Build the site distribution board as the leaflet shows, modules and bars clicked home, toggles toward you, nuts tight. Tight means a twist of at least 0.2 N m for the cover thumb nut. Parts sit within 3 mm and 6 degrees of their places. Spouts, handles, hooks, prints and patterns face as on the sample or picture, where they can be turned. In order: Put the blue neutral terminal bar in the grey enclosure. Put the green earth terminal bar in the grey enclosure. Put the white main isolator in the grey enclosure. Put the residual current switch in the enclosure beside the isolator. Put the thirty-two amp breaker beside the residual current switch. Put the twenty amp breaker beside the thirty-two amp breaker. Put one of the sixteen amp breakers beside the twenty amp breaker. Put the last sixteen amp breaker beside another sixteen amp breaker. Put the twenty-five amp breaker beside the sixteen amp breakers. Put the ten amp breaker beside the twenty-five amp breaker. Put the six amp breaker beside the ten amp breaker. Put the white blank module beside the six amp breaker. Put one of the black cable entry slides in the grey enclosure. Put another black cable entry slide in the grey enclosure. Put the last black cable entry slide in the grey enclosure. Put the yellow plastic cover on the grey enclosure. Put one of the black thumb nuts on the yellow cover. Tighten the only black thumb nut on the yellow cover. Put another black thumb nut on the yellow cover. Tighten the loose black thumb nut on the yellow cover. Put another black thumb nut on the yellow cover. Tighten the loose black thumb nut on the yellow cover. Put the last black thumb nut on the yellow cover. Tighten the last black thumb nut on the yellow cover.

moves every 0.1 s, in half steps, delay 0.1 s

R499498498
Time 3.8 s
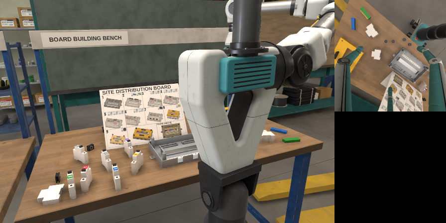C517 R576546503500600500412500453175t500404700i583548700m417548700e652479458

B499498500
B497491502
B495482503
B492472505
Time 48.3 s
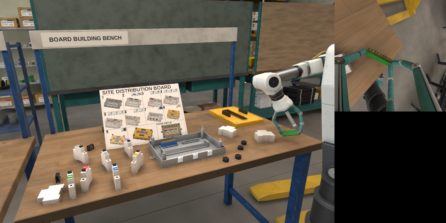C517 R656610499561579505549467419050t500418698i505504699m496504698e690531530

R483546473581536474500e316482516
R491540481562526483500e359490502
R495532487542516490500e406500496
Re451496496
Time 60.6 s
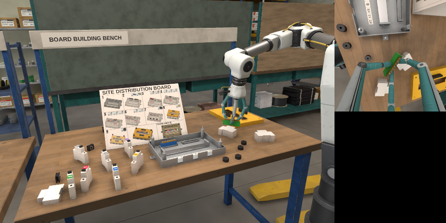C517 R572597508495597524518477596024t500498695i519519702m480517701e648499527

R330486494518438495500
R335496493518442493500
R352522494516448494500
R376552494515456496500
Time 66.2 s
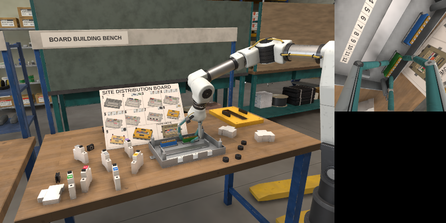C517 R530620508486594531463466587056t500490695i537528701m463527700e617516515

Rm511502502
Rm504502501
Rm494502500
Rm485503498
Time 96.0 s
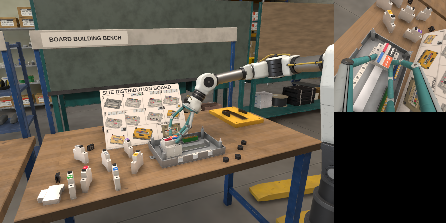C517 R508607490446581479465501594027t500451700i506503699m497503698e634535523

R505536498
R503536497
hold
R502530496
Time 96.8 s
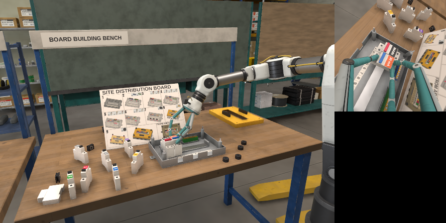C517 R508608489446581477465503594032t500461699i505513700m495513699e633536523

R500494500t500519497i482475489m498476498
R500496500t500517497i485467487m506471494
R501496498
hold
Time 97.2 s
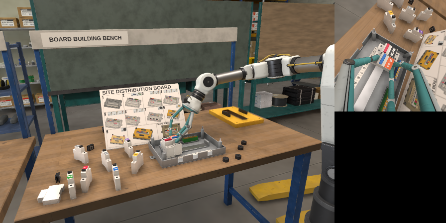C517 R508607490447582479465501593028t500454700i502506699m493506701e633535523

Rt500523496i501493497m504481495
Rt500522497i501491496
Rt500519498i500488495
Rt500518498i498484494m502481496
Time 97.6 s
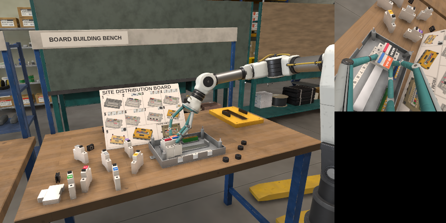C517 R508607490447582479465501594028t500453700i505506698m495505700e633535523

Rt500517498i495481494m501482497
Ri492480494m499483498
hold
hold
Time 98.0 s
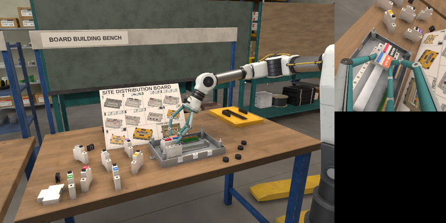C517 R508607490447582479465501594028t500450700i506502698m496502700e633534523

R502500496
R502504496
R503510497
R503516497
R503522497
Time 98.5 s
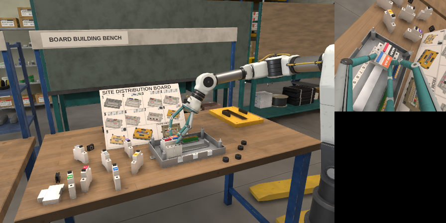C517 R508607490446582479465501594028t500449700i505501698m495502700e633535523

R503530497
R506538496t500519498i495501499
R506542496t500517499i492502499m497486499
R506546496t500516499i488501498m497485499
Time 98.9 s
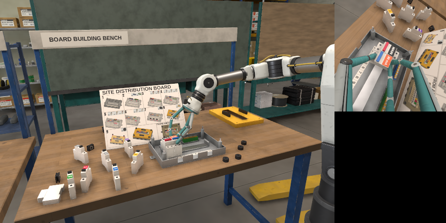C517 R508608490445581479465501594028t500450700i507503699m498502699e634537523

R504546495t500514499i491498498
R504546495i494497498
R502542495t500514499i495497497
R502536495
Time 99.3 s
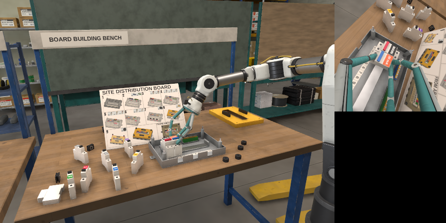C517 R508608490445580478466503594028t500450700i508504700m500502698e634538523

R501526492
R500512489
R498500488
R498492488
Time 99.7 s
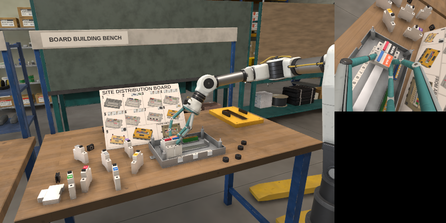C517 R508608490446581478466503594029t500450700i509504700m500502698e633537523

R498488488i494497498
R500488489t500513499m498483498
Rt500512499m500482496
Rm502482496
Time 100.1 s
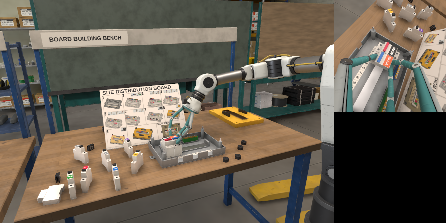C517 R508607490447582479465501594029t500451700i506505699m496504701e633535523

Ri493494497m504482495
Ri491491496m505482495
hold
hold
Rt500483500i515509500m497500498
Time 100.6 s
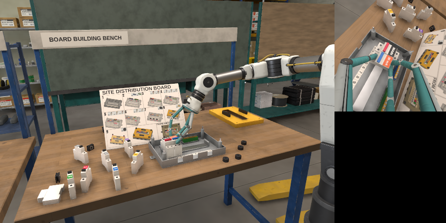C517 R508607490447582480465501594028t500451700i505504699m496503701e633535523

R501494492t500473498i512507498m496500496
Rt500469497i511507497m495500496
Rt500497500i506504500m498496497
Rt500513502i502501502m501492499
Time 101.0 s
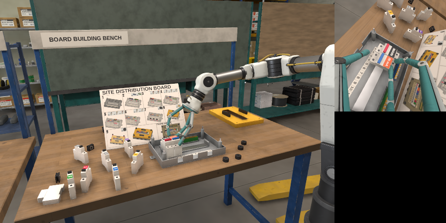C517 R508607489446582479465501594060t500423698i518512697m491507697e633535523

Rt500516501i499499502m504488501
Rt500508500m507485502
Rt500503500m507485502
Rm507485500
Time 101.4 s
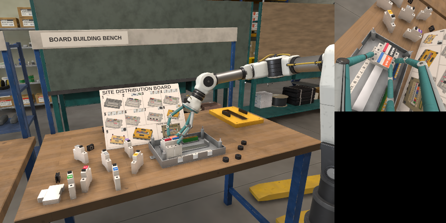C517 R508606490446582479465501594046t500439699i517511699m495503702e634535523

Rm506486496
Rm503488493
Rm495493496
Rm490496496
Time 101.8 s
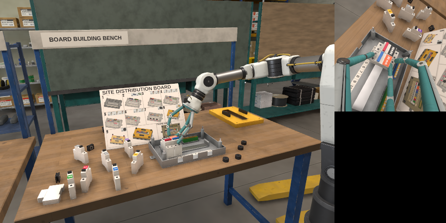C517 R508607490446582479465501594046t500439700i517511699m495503701e633535523

Rm491495496
R501500494m495494495
R501500498m500491497
R501498503m505489500
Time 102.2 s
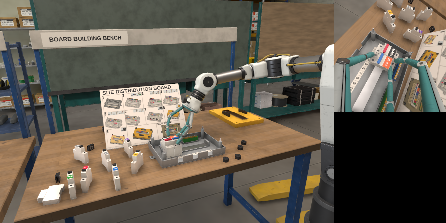C517 R508607489446582479465501594049t500439700i517511699m489505697e633535523

R501486503m508488502
R502472501m509489502
R500452496m511491501
R500438491m513493498
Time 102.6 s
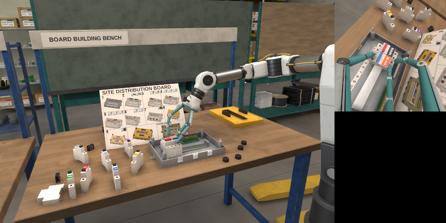C517 R508604491447582479465501594045t500439700i517511699m494501703e633534523

R501436487m512496494
R503444488i500500501m501503496
R503464493i501500501m493507499
Rm491506502
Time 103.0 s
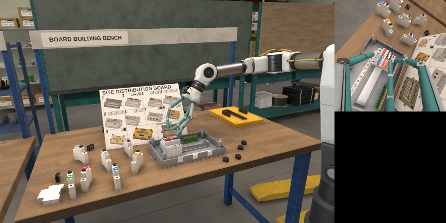C517 R508595489447582479465501594043t500439700i518511699m501500698e634529524

Ri501500500m493503502
R499496497
hold
hold
B500501500
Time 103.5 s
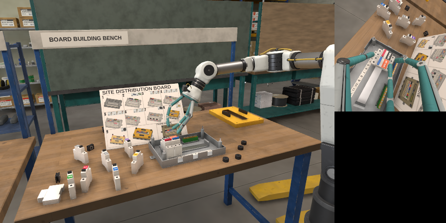C517 R508594489447582479465501594046t500439700i519511700m495503700e634528524

B501505499
B501510498
B502516498
B503522497
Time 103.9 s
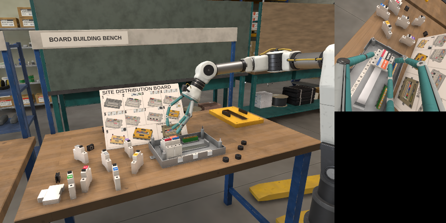C517 R507594489446582479465502594046t500439700i519511700m495503700e630529522

B504527496
B504532495
B505536494
B505541493
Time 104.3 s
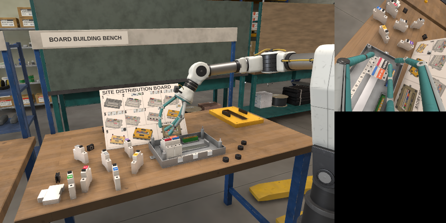C517 R496594484446582479466501594046t500439700i519511700m495503700e620528516

B506545493
B507549493
B508553492
B508558491
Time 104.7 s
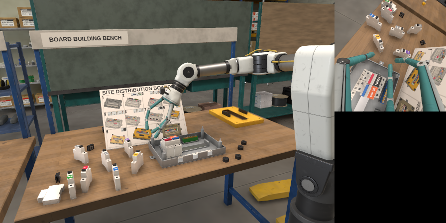C517 R481594478446582481468501595046t500439700i519511700m495503700e604528507

B508562490
B509564490
B509567490
B509569489
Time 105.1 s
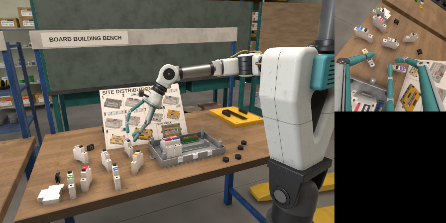C517 R459594471445582482471501596046t500439700i519511700m495503700e583528496

B510571489
B510573489
B510575489
B510576488
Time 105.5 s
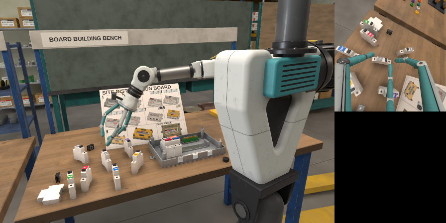C517 R434594463445582484474501597046t500439700i519511700m495503700e558528483

B511576488
B511576488
B511575488
B511575488
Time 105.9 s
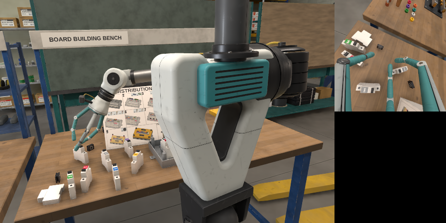C517 R407594455444582486478501597046t500439700i519511700m495503700e532528472

B510574489
B510572489
B510570489
B510569489
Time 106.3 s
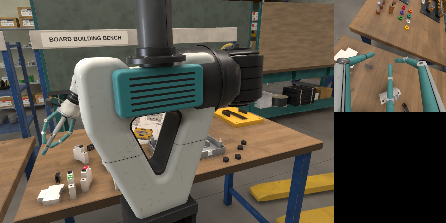C517 R381594449444582488481501598046t500439700i519511700m495503700e507529461

B509566490
B508563490
B508560491
B508557491
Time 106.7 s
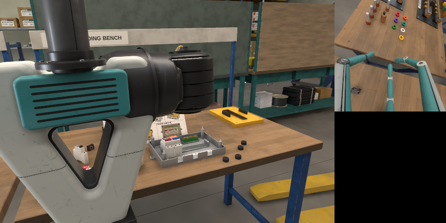C517 R358594444444582490484501599046t500439700i519511700m495503700e485529453

B507552492
B506548493
B506544494
B506540494
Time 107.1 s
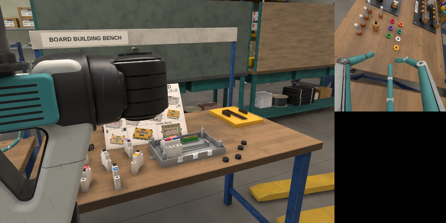C517 R339594441443582491486501599046t500439700i519511700m495503700e468529447

B505534494
B504529495
B503524496
B502520497
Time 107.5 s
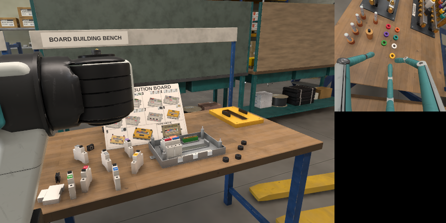C517 R327594439443582492488501599046t500439700i519511700m495503700e457529443

B502514498
B501508499
hold
hold
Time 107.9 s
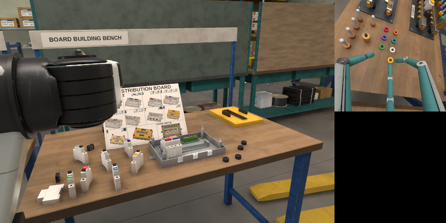C517 R322594438443582492488501599046t500439700i519511700m495503700e453529442

hold
hold
hold
hold
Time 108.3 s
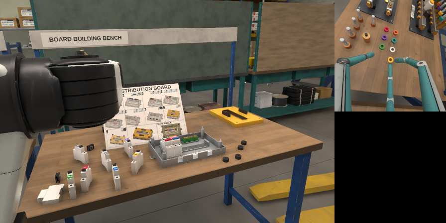C517 R323594438443582492488501599046t500439700i519511700m495503700e453529442

Rt500496500m496503500
Rt500489500m486508500
hold
hold
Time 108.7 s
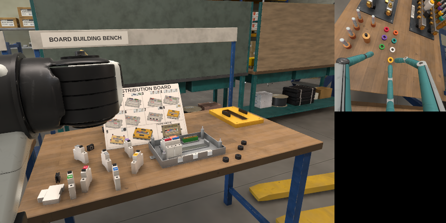C517 R323594438443582492488501599058t500431700i519511700m486508700e453529442

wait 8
R500498498
hold
hold
R512498500496506497500
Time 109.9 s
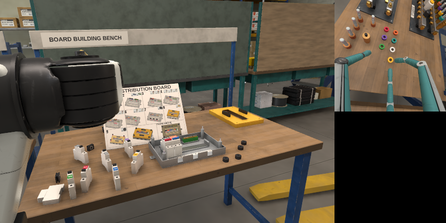C517 R323594438443582492488501599064t500428700i519511700m481511700e453529442

R528498505493512495500
R556498514483526491500
R583500522476540486500
R612500531469556482500
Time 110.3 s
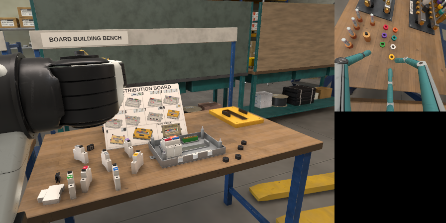C517 R330594440445583493500509600064t500428700i519511700m481511700e458527443

R634500537463568477500
R647500541460576475500
R653502543458582473500e608470496
R655502543460584473500e605468492
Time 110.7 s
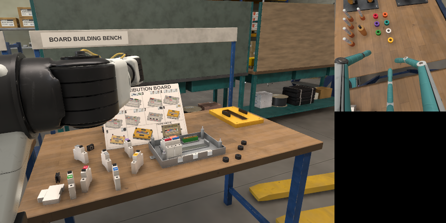C517 R352595447453588494539526588064t500428700i519511700m481511700e475523444

R655500543462584473500e604468487
R655502543466586474500e600470483
R655500543468586474500
R655500543470588475500
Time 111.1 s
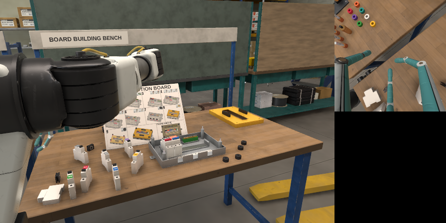C517 R378596454464593496577533555064t500428700i519511700m481511700e491518441

R655502543472588475500
R655502543474590475500
R653502543478590476500
R655502543480592476500e579480465
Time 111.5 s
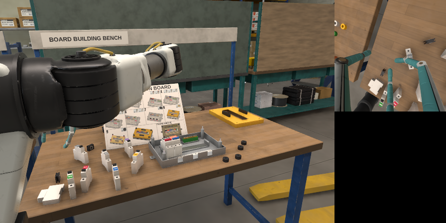C517 R403597462474596497596526508064t500428700i519511700m481511700e506516436

R655502545484592475500
R655502545486592475500
R653502543488592476500
R655502543490592478500
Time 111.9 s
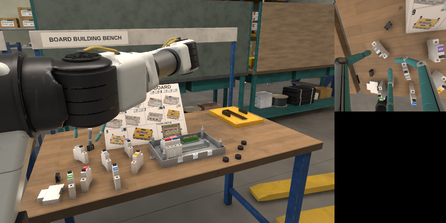C517 R428598469485599499590513458064t500428700i519511700m481511700e517513430

R651500542494592479500
R642502539496584479500
R624502533497574481500
R593500526498558486500e526496478
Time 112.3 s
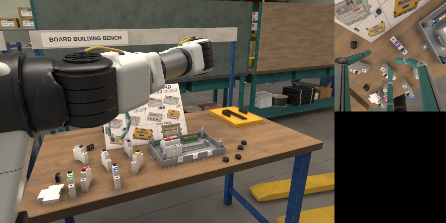C517 R451598476495600499562503422064t500428700i519511700m481511700e526513424

R564498517500540490500e519494485
R537498508501524492500
hold
hold
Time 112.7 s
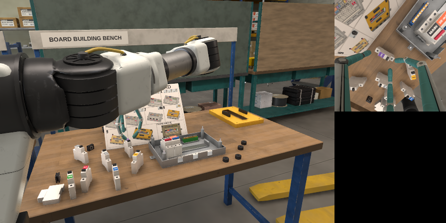C517 R460599479500600500547500412064t500428700i519511700m481511700e528512423

hold
R498496498500500500500
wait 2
R496502497
R496506497
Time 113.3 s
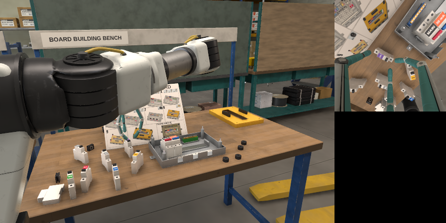C517 R460599479500600500547500411064t500428700i519511700m481511700e528512423

R496516497
R496526497
R496534499
R496538499
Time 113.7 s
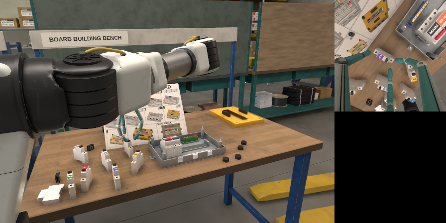C517 R460602479500600500547500412064t500428700i519511700m481511700e528513423

R498534500
R498528500
R498518500
R498510500
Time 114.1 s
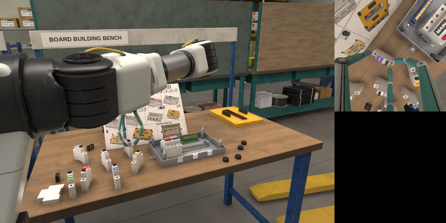C517 R460608479500600500547500412064t500428700i519511700m481511700e527515424

hold
hold
hold
Rt500513500i489493500m512494500
Rt500533500i484491498m516491498
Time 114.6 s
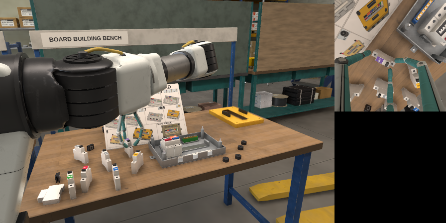C517 R460608479500600500547500412063t500429700i518511700m481510700e527515424

Rt500532500i487492498
hold
Rt500523498i493493498m508493498
Rt500530495i490488495m511488495
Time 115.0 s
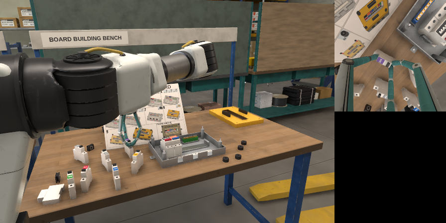C517 R460608479500600500547500412031t500454701i507507699m493507699e527515424

Rt500529495i486482493m514482493
Ri484476490m516476490
Ri483471488m517471487
Ri484469486m516468486
